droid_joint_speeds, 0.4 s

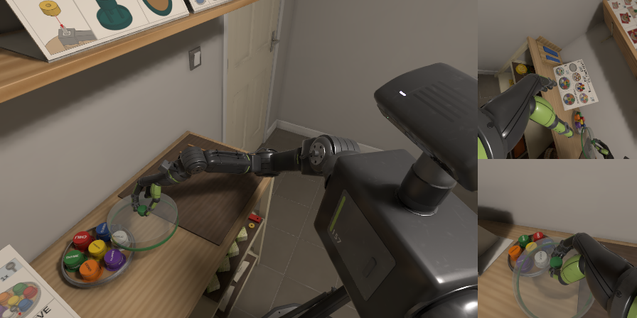R joints 16 45 -5 111 34 -68 73, 545 -337 133, 40 46 -79, 75 -66 0, 21, tips 15 28 124, 24 62 125, 7 66 125, -10 43 56, -22 42 51. L joints -1 28 45 134 79 -79 81, 393 305 299, 45 -89 -10, -84 -45 30, 96, tips 15 12 123, 21 -106 124, 4 -106 125, -13 -107 122, -28 -104 102. Torso joints 473. Base. Camera 404 241 795, -19 -74 -64, -98 21 4

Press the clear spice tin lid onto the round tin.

[0.72, -0.69, -0.48, -0.62, -1.04, -0.38, 0.58, 0.94, 0.000, 0.000, 0.000, 0.000, 0.000, 0.000, 0.000, 0.000, 0.000, 0.000, 0.000, 0.000, 0.000, 0.000, 0.000, 0.00, 0.00, 0.01, 0.00, 0.00, 0.00, 0.00, 0.00, 0.000, 0.000, 0.000, 0.000, 0.000, 0.000, 0.000, 0.000, 0.000, 0.000, 0.000, 0.000, 0.000, 0.000, 0.000, 0.000, 0.000, 0.000, 0.000]
